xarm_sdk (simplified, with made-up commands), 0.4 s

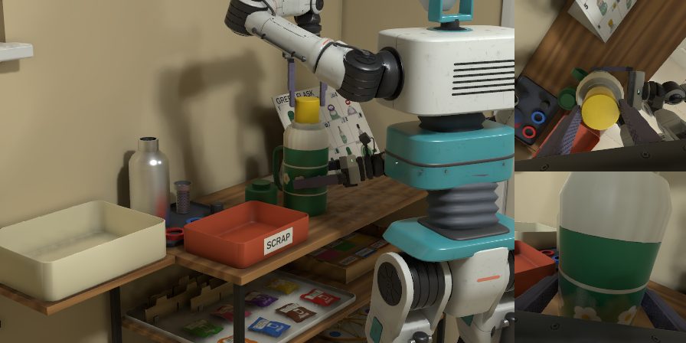R 470 174 94, 44 88 -18, 89 -45 0, 123. L 461 156 304, 0 0 -100, -28 -96 1, 70. Base. Camera -1477 1136 725, 88 -38 -27, -40 -92 0
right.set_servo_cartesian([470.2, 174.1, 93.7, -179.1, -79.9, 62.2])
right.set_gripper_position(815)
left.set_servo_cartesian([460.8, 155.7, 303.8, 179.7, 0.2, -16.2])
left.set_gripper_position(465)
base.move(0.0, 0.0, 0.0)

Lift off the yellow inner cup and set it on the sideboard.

right.set_servo_cartesian([470.0, 173.9, 93.8, -179.1, -79.8, 62.3])
right.set_gripper_position(747)
left.set_servo_cartesian([460.9, 155.7, 303.8, 179.7, 0.1, -16.2])
left.set_gripper_position(379)
base.move(0.0, 0.1, 0.0)
